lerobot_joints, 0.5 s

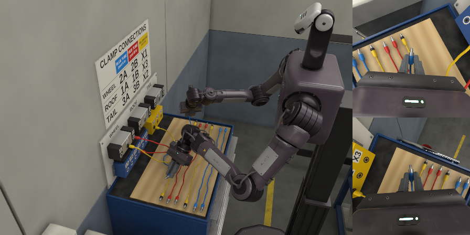R joints 27 19 -35 91 -2 -104 92, 568 -215 112, 23 -45 -86, -89 -45 -1, 12. L joints 26 25 -49 93 7 -100 93, 541 200 76, 31 49 -82, 85 -53 0, 13. Torso joints 945. Base. Camera 233 1131 1085, 23 -78 -58, -96 -29 0
{"right_j1.pos": 26.8, "right_j2.pos": 19.1, "right_j3.pos": -34.8, "right_j4.pos": 90.7, "right_j5.pos": -2.2, "right_j6.pos": -103.7, "right_j7.pos": 92.4, "right_grip.pos": 11, "left_j1.pos": 26.3, "left_j2.pos": 25.4, "left_j3.pos": -49.1, "left_j4.pos": 93.5, "left_j5.pos": 6.7, "left_j6.pos": -99.6, "left_j7.pos": 92.8, "left_grip.pos": 12, "t1.pos": 944.7, "forward.pos": 0.0, "left.pos": 0.0, "turn_left.pos": 0.0}

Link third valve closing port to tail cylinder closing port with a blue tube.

{"right_j1.pos": 24.5, "right_j2.pos": 15.1, "right_j3.pos": -27.5, "right_j4.pos": 100.4, "right_j5.pos": -14.6, "right_j6.pos": -104.0, "right_j7.pos": 79.7, "right_grip.pos": 0, "left_j1.pos": 23.3, "left_j2.pos": 26.6, "left_j3.pos": -51.0, "left_j4.pos": 105.1, "left_j5.pos": -5.4, "left_j6.pos": -97.4, "left_j7.pos": 91.5, "left_grip.pos": 0, "t1.pos": 945.4, "forward.pos": 0.0, "left.pos": 0.0, "turn_left.pos": 0.0}
